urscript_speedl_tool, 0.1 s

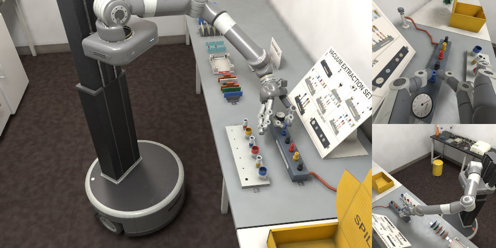R 373 902 1008, 30 59 -75, -92 -2 -38, 6, tips 0 -15 175, 30 107 171, 0 13 177, -30 95 176. Base. Camera 1006, -2 67 75, 100 3 0

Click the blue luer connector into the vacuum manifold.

speedl(in_tool([-0.031, -0.001, 0.021, 0.00, 0.00, 0.00]), a=5)
rq_move(255)
set_thumb([0.000, 0.000, 0.000])
set_index([0.000, 0.000, 0.000])
set_middle([0.000, 0.000, 0.000])
set_ring([0.000, 0.000, 0.000])
set_base([0.000, 0.000, 0.00])
